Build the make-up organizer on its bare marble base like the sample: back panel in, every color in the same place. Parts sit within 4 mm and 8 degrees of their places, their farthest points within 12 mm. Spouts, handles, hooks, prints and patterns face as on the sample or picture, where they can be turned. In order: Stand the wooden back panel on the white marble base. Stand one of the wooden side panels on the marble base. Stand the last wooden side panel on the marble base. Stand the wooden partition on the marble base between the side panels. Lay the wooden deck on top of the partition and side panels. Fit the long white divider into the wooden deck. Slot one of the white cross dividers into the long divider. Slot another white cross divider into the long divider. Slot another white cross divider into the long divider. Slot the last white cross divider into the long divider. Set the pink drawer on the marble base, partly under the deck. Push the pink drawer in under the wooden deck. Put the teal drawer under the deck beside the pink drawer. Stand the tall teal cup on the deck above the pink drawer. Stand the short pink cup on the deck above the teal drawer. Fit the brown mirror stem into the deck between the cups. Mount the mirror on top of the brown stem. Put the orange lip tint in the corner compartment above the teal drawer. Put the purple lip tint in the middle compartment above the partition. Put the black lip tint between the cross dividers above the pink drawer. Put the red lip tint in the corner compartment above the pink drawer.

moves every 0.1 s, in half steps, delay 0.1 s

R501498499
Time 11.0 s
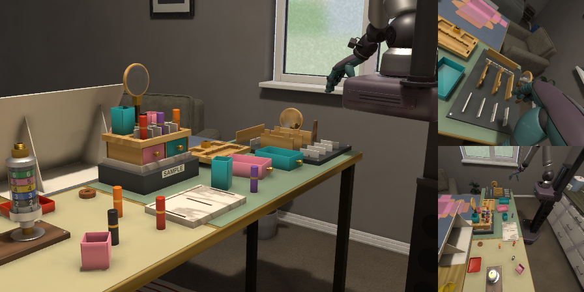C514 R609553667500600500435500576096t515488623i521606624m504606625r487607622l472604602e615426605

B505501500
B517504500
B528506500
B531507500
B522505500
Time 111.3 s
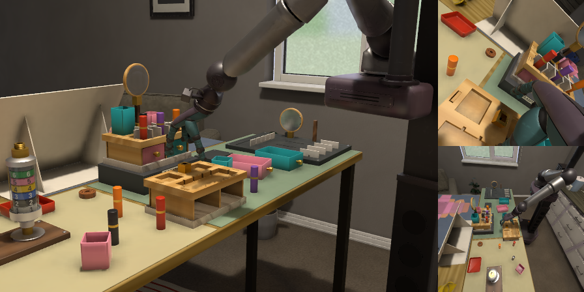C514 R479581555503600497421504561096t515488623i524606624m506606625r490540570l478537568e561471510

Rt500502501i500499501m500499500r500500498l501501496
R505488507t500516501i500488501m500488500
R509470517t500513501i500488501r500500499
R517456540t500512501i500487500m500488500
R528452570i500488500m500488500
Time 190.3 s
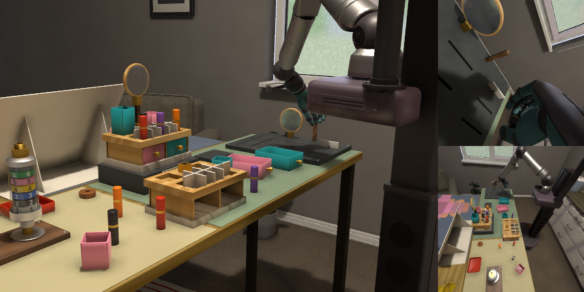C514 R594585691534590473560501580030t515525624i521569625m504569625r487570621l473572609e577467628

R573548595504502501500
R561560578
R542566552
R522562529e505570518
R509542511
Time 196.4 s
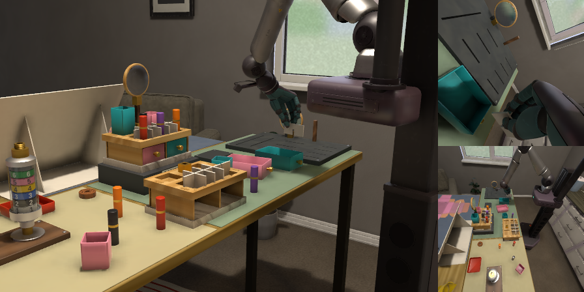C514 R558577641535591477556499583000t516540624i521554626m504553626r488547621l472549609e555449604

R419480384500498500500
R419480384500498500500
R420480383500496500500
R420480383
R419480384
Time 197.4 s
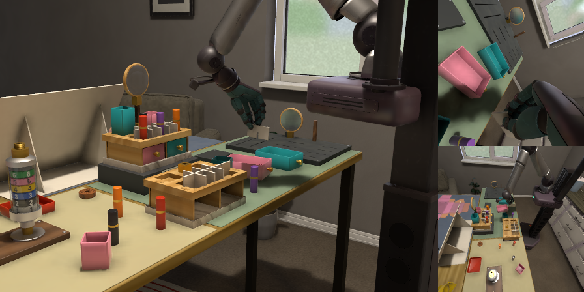C514 R522569591535591478553500585000t516540624i521554626m504553626r488547621l472549609e539447581

R419488384
R419494384499498501500e451534447
R421504386499498501500e448542444
R426520394e445552444
R438538408
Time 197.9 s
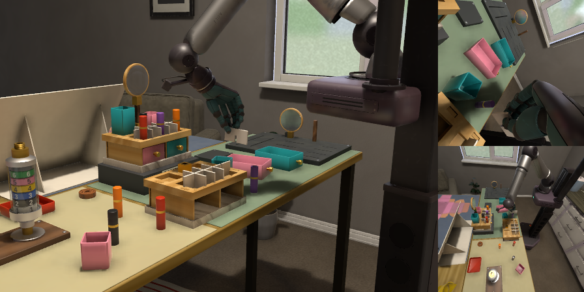C514 R504568568536591479551500586000t515539624i521554625m504552626r488547621l472549609e529454570

R458552437
R477554463
R492540485
hold
hold
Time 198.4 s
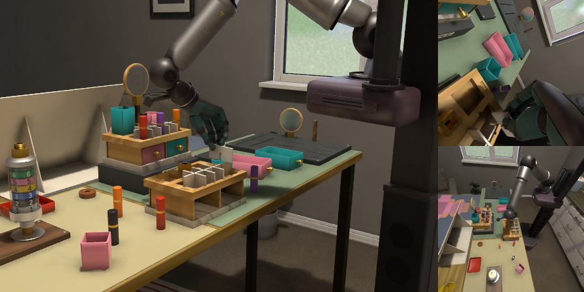C514 R497576557536591479550500586000t515539624i521554625m504552626r488547621l472549609e522463566

hold
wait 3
R504498501
R506498503
hold
hold
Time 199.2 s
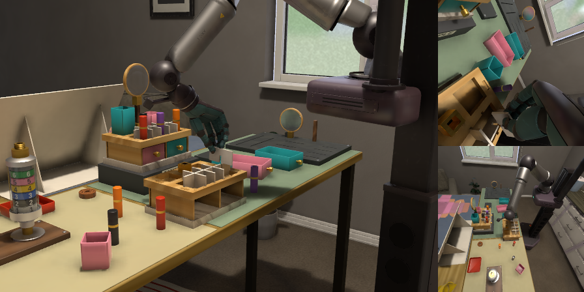C514 R497577558536591479551500586000t515539624i521554625m504552626r488547621l472549609e522464566

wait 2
R501500499500500497500
R500500500498502493500
R500502500498502490500
R500504500
R503506500
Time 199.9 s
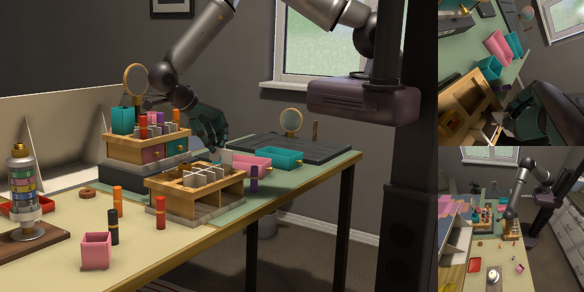C514 R497578558539589478551499586000t515539624i521554625m504552626r488547621l472549609e521466567

R503508500
R503510500
R503512500
R503512500
R503512500
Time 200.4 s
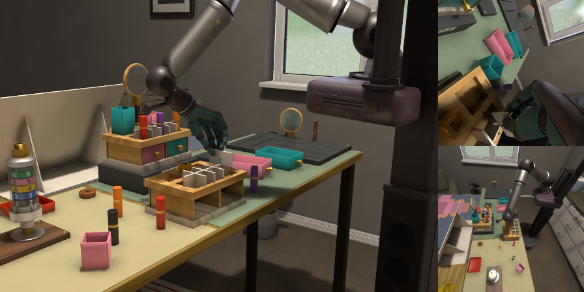C514 R497579558540589478551499586000t515539624i521554625m504552626r488547621l472549609e520468566

R503512500
R503512500
R503512500
R503512500
hold
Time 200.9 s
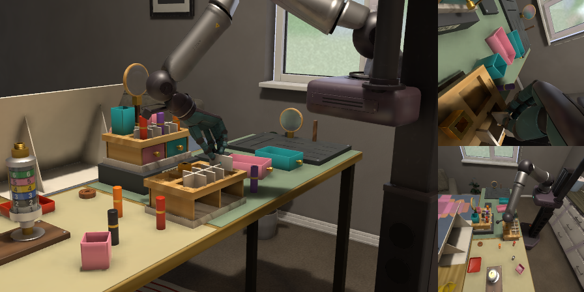C514 R497582558540589478551499586000t515539624i521554625m504552626r488547621l472549609e519470566

R503504500
R503502500
hold
hold
hold
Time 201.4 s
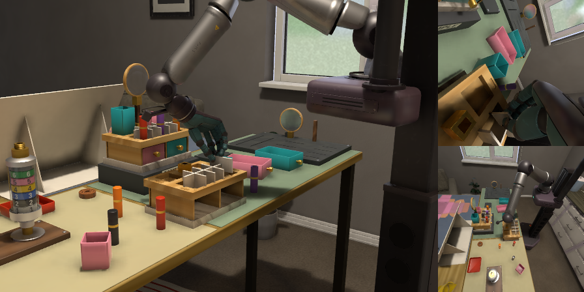C514 R497584558540589478551499586000t515539624i521554625m504552626r488547621l472549609e519471567

R503498500500500503500
R504498498503500506500
R504498498503500508500
R504500498
R503502500
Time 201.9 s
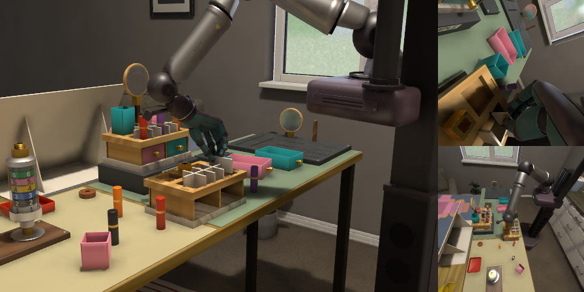C514 R497584558538590478551499586000t515539624i521554625m504552626r488547621l472549609e519470566

R503504500
R503506500
R503506500
R503506500
R503506500
